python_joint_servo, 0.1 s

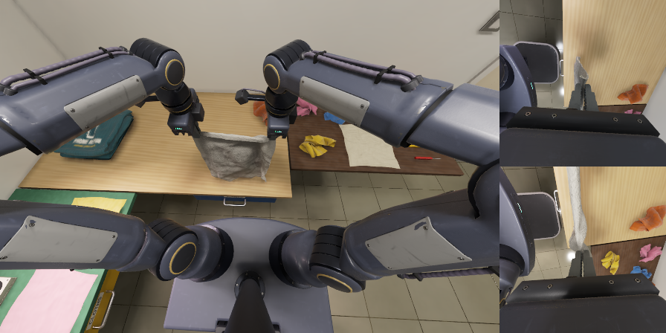R joints -64 15 -29 100 -14 72 129, 375 -48 1149, 15 0 -99, 99 1 15, 3. L joints -21 0 0 107 -23 73 -63, 373 184 1149, 16 0 -99, 99 1 16, 6. Torso joints 548. Base. Head 3 60. Camera 38 4 1544, 49 2 -87, 5 -100 0
right.servo_j([-1.122, 0.269, -0.509, 1.743, -0.253, 1.248, 2.247])
right.gripper.move(0.003)
left.servo_j([-0.374, -0.002, 0.003, 1.864, -0.400, 1.281, -1.100])
left.gripper.move(0.006)
torso.move(0.548)
base.move(0.000, 0.000, 0.000)
head.move(0.051, 1.052)

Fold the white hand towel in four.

right.servo_j([-1.111, 0.283, -0.509, 1.771, -0.240, 1.221, 2.252])
right.gripper.move(0.001)
left.servo_j([-0.362, 0.011, -0.008, 1.889, -0.391, 1.261, -1.110])
left.gripper.move(0.007)
head.move(0.054, 1.052)
